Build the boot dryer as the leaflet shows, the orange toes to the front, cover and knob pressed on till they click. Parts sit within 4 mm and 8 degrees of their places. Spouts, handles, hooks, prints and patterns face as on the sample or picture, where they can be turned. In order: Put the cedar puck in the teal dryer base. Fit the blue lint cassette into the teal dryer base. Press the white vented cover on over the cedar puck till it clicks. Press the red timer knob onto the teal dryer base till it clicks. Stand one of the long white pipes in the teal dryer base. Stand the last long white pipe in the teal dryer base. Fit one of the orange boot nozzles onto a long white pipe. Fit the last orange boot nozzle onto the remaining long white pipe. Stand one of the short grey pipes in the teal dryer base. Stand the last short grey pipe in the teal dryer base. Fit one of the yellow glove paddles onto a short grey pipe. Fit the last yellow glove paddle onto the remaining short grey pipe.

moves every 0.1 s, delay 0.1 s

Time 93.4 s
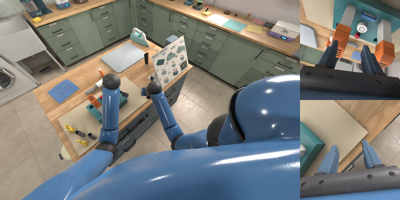C558 R488674369477586545597519514052e535654277 L432649354465585541446518418048e446644268

L479510453523474479500
L476512456521474477500
L473514458517475476500
L470515460514476474500
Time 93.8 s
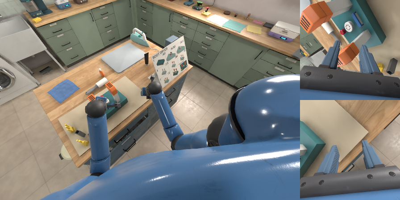C558 R488673369477586545597519514052e535654278 L423654334473578556493556418044e442654240

L468516462510476473500
L466517464506476472500
L463518467503475471500
L460519469499475471500
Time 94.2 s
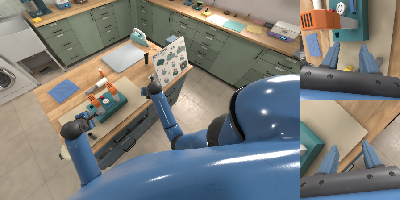C558 R488673369477586545597519514052e535654278 L408661317486579559547558434044e444655220

L459520472495474470500
L458521476492473471500
L457523479490474473500
L459524483489476476500
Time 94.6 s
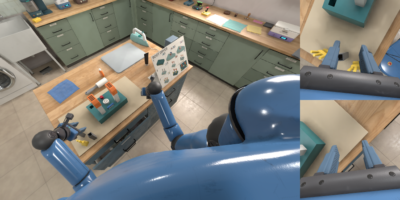C558 R488674369477586545597519514052e535654277 L390671305501586550588523459044e442656224

L469521489492484484500
L481517496496493493500
L492510499498498499500
hold
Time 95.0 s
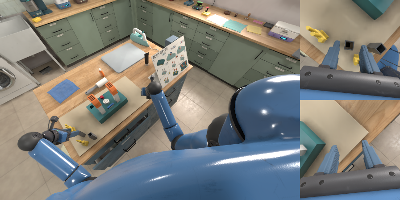C558 R488674369477586545597519514052e536654277 L378679301511590543597499477044e433655231

hold
hold
L501509502
L502519503
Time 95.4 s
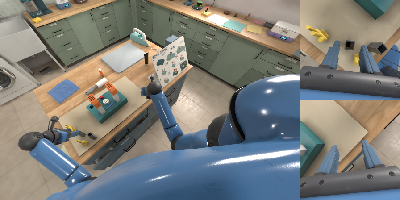C558 R488674369477586545597519514052e535654277 L378680301510590543597500477044e432655231

L502523504
L502523505500500500500
L502519504
L501513503
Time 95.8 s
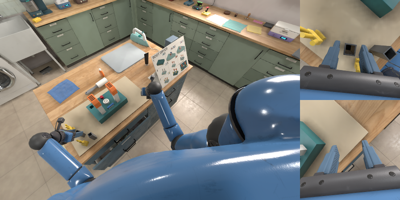C558 R488674369477586545597519514052e535654277 L379690303510590542597500477044e434655230

L501507502
hold
hold
L499499499500500500460
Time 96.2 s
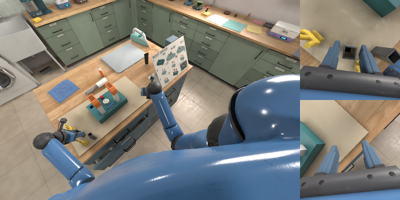C558 R488674369477586545597519514052e535654277 L379693304510590543597500477044e435655230

L500499499500500500460
L500500500500500500460
L500500500500500500462
hold
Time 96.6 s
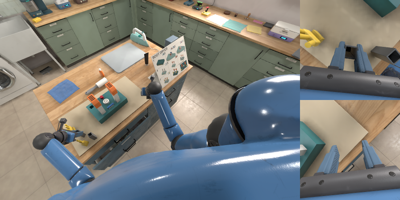C558 R488674369477586545597519514052e535654277 L379693304510590542597500477024e435655230

hold
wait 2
L501488503
L501477509500502500500
L504472524500508500500
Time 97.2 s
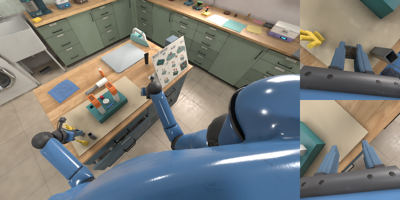C558 R488674369477586545597519514052e535654277 L379689305510590543597500477024e434655231

L506472538500513500500
L507475547500515499500
L508479550501515499500
L508482551501515500500
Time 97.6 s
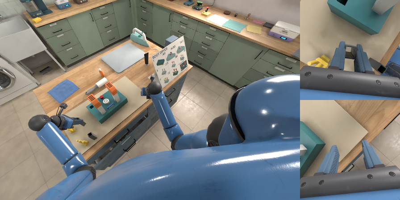C558 R488674369477586545597519514052e535654277 L382678322519590540591500458024e424652242

L508485551501515500500
L508489551501515499500
L508495548501514500500
L505504536501509500500
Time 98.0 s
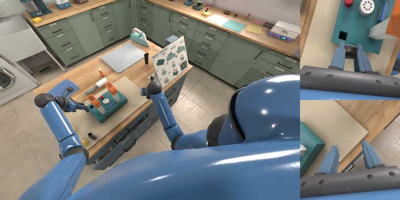C558 R488674369477586545597519514052e535654277 L385672345528589535579499438024e415644260

L503511521501504500500
L501508508
L500502501500500500500
hold
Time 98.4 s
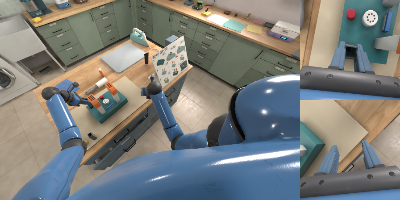C558 R488674369477586545597519514052e535654277 L386675353530589534574500433024e412639268

hold
L499503499
L499506499501501500500
L499506499
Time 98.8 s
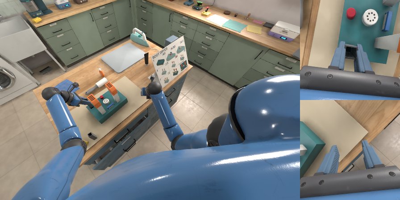C558 R488674369477586545597519514052e535654277 L386676353531589533574500433024e412639268

L500506499
L501508499499500500500
L501509499
L500510499
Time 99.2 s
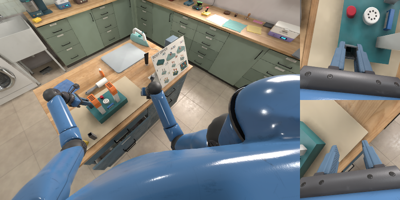C558 R488673369477586545597519514052e535654278 L386678353531589534574500432024e412639268

hold
hold
hold
L501507500
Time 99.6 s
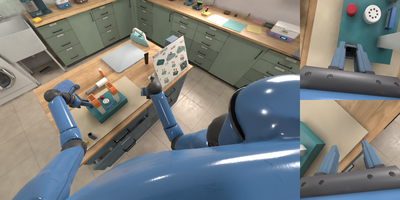C558 R488674369477586545597519514052e535654277 L386680353531589533574499432024e412639268

L500511500
L500514500
L500515500
L500515500
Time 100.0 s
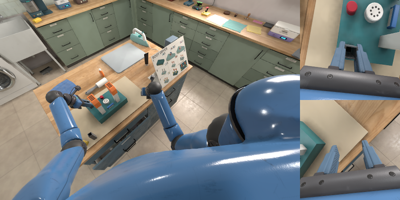C558 R488673369477586545597519514052e535654278 L386683353531589533574500432024e412639268

L500513500499499500500
L500505500
L500500500500500501516
L500499500
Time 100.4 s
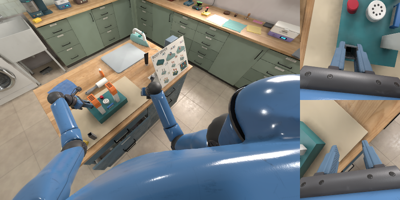C558 R488673369477586545597519514052e535654278 L385685353530589533574500433024e412639268

hold
hold
hold
hold
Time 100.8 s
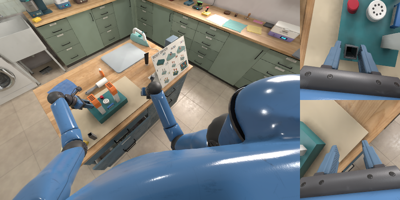C558 R488674369477586545597519514052e535654277 L386685353530589533574500433040e413640267

hold
hold
hold
hold
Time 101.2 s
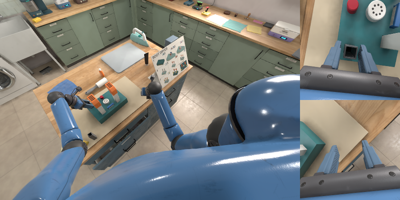C558 R488674369477586545597519514052e535654277 L386685353530589533574500433040e413640267

R502496495 L499489498
R504494489 L497479496501500500500
R507496482499500500500 L497474492502498504500
R509500477 L499476487503496509500
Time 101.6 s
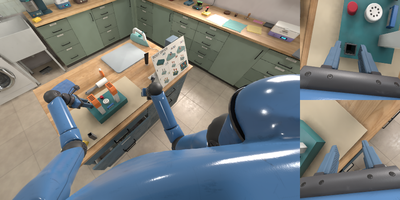C558 R489672366477586545597519514052e536655276 L385679351529589534574501433040e413640267

R508503479 L503487482504495513500
R506504486 L505499478504494515500
R503503493 L505502477504493515500
L504501477503493515500
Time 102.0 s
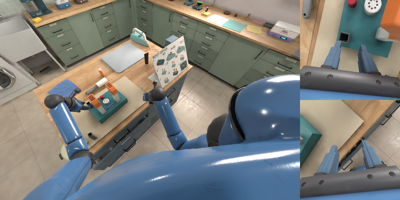C558 R492673358477587544597519514052e540655269 L386675343507591541578521440040e421647257

L503499477503492515500
L502498477503493515500
L502497480502494511500
R500499500 L503497484501496507500
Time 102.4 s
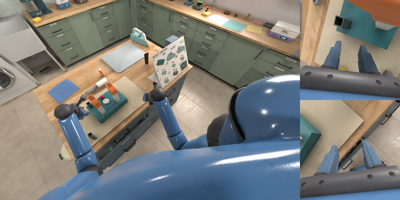C558 R492674358477587544597519514052e540655268 L388674333483588545577541450040e432653243

L501498491
hold
L500501501500500500500
L500501501
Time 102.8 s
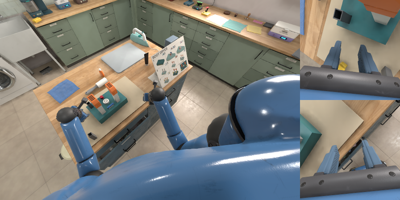C558 R492673358477587544597519514052e540655268 L388673330478587545576544453040e435654238

hold
B500500501
B500498508
B501494522
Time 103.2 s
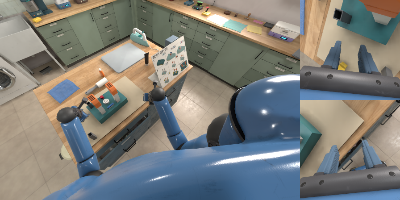C558 R492673358477587544597519514052e540655268 L388673330477586545576544453040e435654238

B503489538
B504485551
B505483560
B505482566
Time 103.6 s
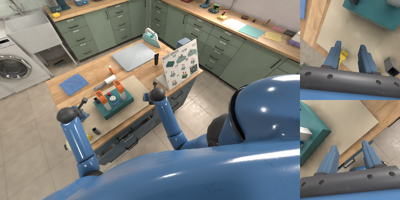C558 R492673358477587544597519514052e540655267 L388674330478587545576544453040e434654239

B505482568
B505482566
B505484560
B504486551
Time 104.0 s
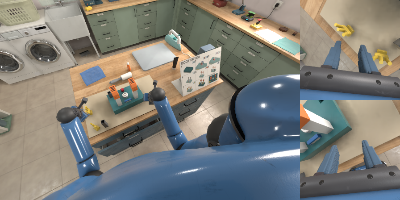C558 R492673358477587544597519514052e540655267 L388673330478586545576544453040e434654239

B502490539
B501494524
hold
hold
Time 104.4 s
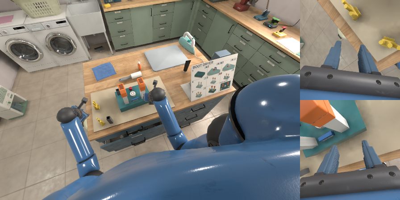C558 R492674358477587544597519514052e539655268 L388673330478587545576544452040e434654238

hold
hold
hold
R500499500500500500492 L500499500
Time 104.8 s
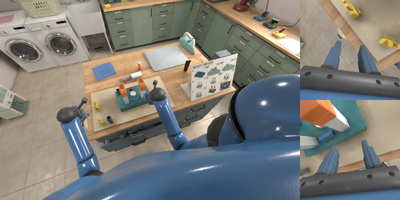C558 R492673358477587544597519514052e540655268 L388674330478587545576544453040e435654238

R494493497499502501500 L496494498
R486487494497505503500 L490490496499499501500
R472488488491512507500 L478493491498498502500
R460492482485519511500 L467498487498498503500
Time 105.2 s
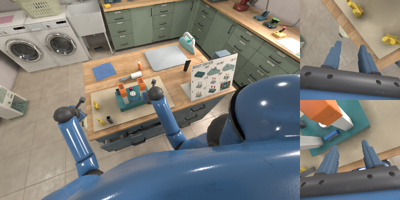C558 R488670356476588542597523507046e538655270 L384671329476587544576545453040e434654239

R454496480482523512500 L463503486498498504500
R452500479481525512500 L465507486498497504500
R452502478480526511500 L474506489498498503500
R454503478480526510500 L483504493
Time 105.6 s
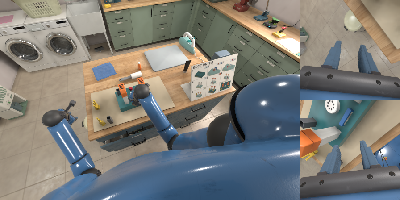C558 R468669347473593527587535465044e531654278 L370673322470587540575547454040e431654240

R454504478480527508500 L492501497
R454506479479527507500 L498500499
R454507479479527506500
R454509479480527504500
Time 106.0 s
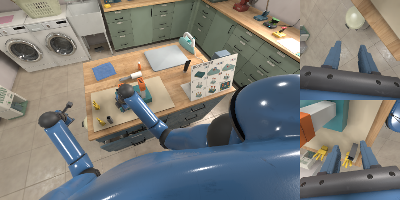C558 R447671338470595509559526424044e520650284 L366673321470587540575547454040e430653240

R456512480480526503500
R460514482482523502500
R472515488488515501500
R484514493494507501500
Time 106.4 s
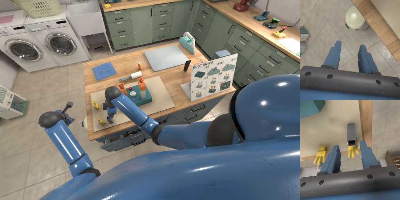C558 R428677329468594494527503404044e510646288 L366673321470587540575547454040e430653240

R493508497
hold
R501500501500500500500
hold
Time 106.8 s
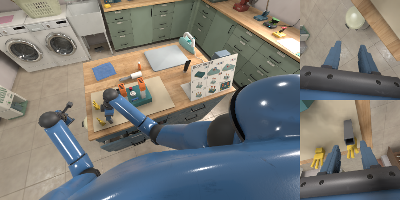C558 R425680328467594492523500403044e508645288 L366673321470587540575547454040e430653240

R500501500
R499508499
R497515499
R497519499
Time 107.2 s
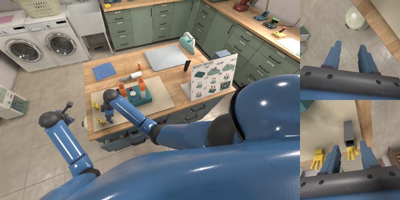C558 R425683328467594492523500403044e508645288 L366673321470587540575547454040e430653240

R497519499
R497516499
R498511499
R499506500
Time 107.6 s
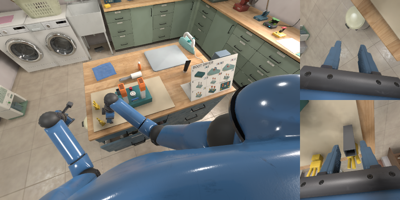C558 R423690327467594492523500403044e508646287 L366673321470587540575547454040e430653240

hold
R500499500
R500499500500500500460
R500500499500500500460
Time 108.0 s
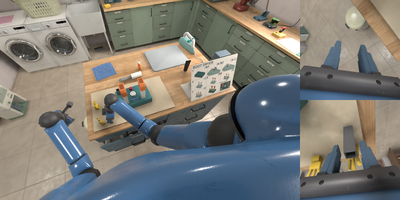C558 R423691327467594492523500403044e508646287 L366673321470587540575547454040e430653240

R500500500500500500460
hold
R501499500500500500464
hold
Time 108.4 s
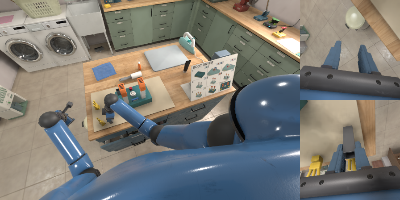C558 R423691327467594492523500403024e508646287 L366673321470587540575547454040e430653240

hold
hold
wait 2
R499490503
R497478507
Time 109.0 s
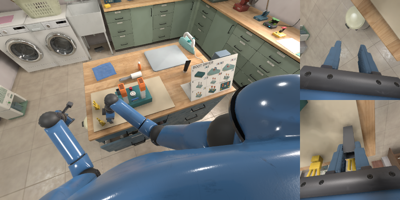C558 R423691327467594492523500403023e508646287 L366673321470587540575547454040e430653240

R496469517
R495464527
R495463534
R496464537 L500500500
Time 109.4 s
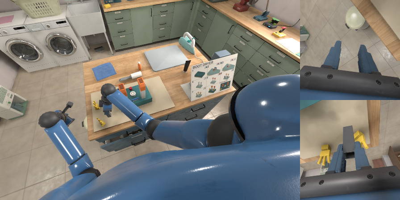C558 R421676337467594492523500403023e503642293 L366673321470587540575547454040e430653240

R498464539
R500466540
R504468540501498500500
R508470541
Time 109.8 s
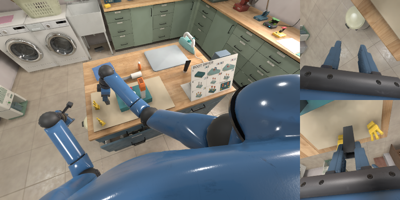C558 R421661354467594491524500403023e496631305 L366673321470587540575547454040e430653240

R511473543500498500500
R515477543500497500500
R521481543
R527486542501498500500
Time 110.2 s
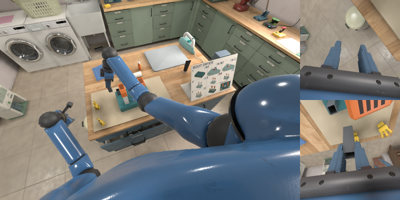C558 R426650373467594490528500404023e494619319 L366673321470587540575547454040e430653240

R533493539501497500500
R537499535500498500500
R540505530500498500500
R542512525500498500500
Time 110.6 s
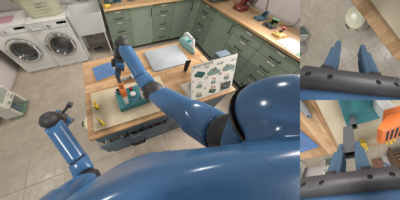C558 R441648390468594489531500405023e500612329 L366673321470587540575547454040e430653240

R543518521501498500500
R544521517501497500500
R543525512500497500500
R542528508500498500500
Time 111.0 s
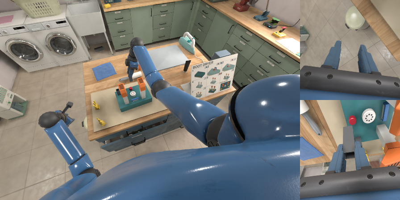C558 R460656399468594488535501406023e510614333 L366673321470587540575547454040e430653240

R540530505500498500500
R536530503500498500500
R526527501
R515520500
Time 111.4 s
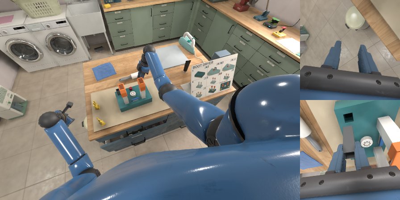C558 R477670401468594487538500408023e519619333 L366673321470587540575547454040e430653240

R507510499
hold
R500499500
hold
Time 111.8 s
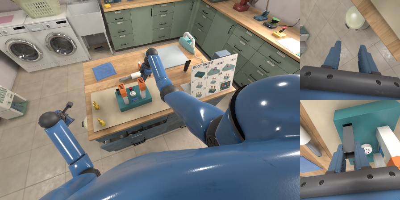C558 R480674401468594487538500408023e522621332 L366673321470587540575547454040e430653240

R500500500
R499502500500499500500
R499505501
R500506501
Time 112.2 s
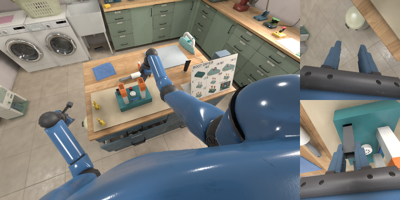C558 R479675401468594487539500408023e521621332 L366673321470587540575547454040e430653240

R500506500
R500508499
R500510499500500499500
R501507499
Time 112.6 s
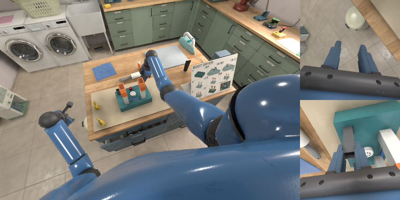C558 R480678401468594487539500408023e521621333 L366673321470587540575547454040e430653240

hold
hold
R501509500
R501513500
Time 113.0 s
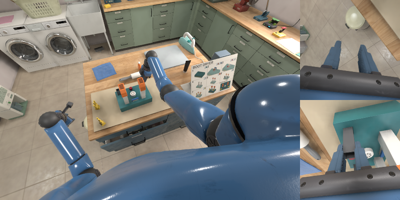C558 R480679402469594487539500408023e521621333 L366673321470587540575547454040e430653240

R501515500
R501516499
R501516499
R501515499499500499500
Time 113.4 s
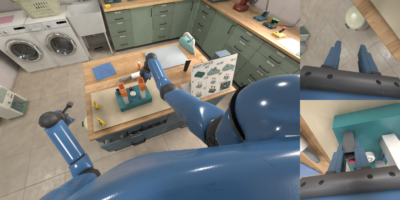C558 R480684402468594487539500408023e521620334 L366673321470587540575547454040e430653240

R501506500
R501500500500500500517
R500499500
hold
